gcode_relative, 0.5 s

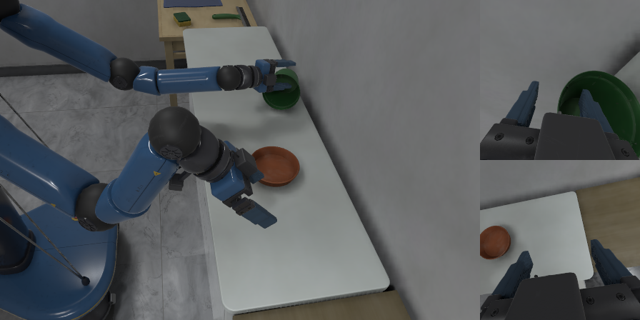R 667 -453 264, 64 0 -77, 0 -100 0, 94. L 907 148 130, 95 27 -17, -11 -23 -97, 66. Camera 529 -858 789, 16 68 -71, 98 -17 5

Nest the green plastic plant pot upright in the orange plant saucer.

T1 G91 G1 X-0.1 Y0.0 Z0.0
T2 G91 G1 X9.0 Y2.8 Z-2.1 A0.0 B0.0 C0.0 S33.1
